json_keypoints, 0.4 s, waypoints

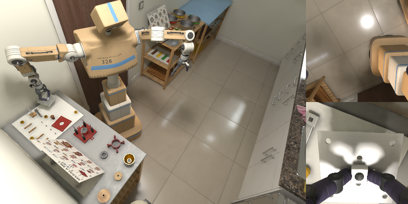R -58 -567 107, 0 0 -100, -68 73 0, 16, tips 0 -14 145, 0 19 146. L 385 414 403, 0 0 -100, 0 -100 0, 126, tips 0 75 146, 0 -74 147. Base. Camera 1088 -349 1305, -48 38 -79, 50 86 10
{"right": {"points": [-58.4, -566.8, 227.1, -45.9, -580.4, 107.2, -70.6, -553.8, 107.1], "thumb": [0.0, -13.8, 145.1], "index": [0.0, 19.2, 145.5]}, "left": {"points": [385.2, 414.0, 522.9, 385.0, 341.2, 402.8, 385.1, 487.3, 403.1], "thumb": [0.0, 74.5, 146.0], "index": [0.0, -74.1, 146.5]}, "base": [0.0, 0.0, 0.000]}

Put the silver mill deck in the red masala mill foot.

{"right": {"points": [-58.0, -567.4, 309.9, -50.3, -575.0, 189.9, -65.0, -559.2, 189.9], "thumb": [0.0, -0.1, 139.1], "index": [0.0, -0.8, 137.5]}, "base": [-0.2, -0.1, 0.000]}
